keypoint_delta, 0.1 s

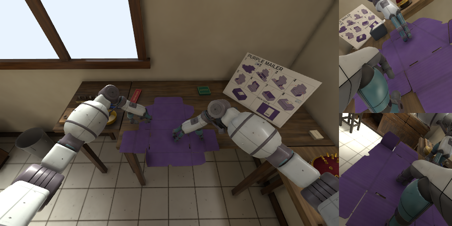R 107 706 436, -1 100 1, -100 -1 -1, 119, tips 21 -14 152, 30 130 154, 6 131 155. L -165 705 544, 11 99 0, -99 11 -3, 19, tips 24 -30 134, 25 -86 135, 8 -55 93. Base. Head 0 49. Camera 728, 0 75 66, 100 0 0

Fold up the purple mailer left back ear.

R496508500510495498510506498t500500500i500500500m499499501 L501512500504499500495500500t500499500i500500500m500501500 B500500500
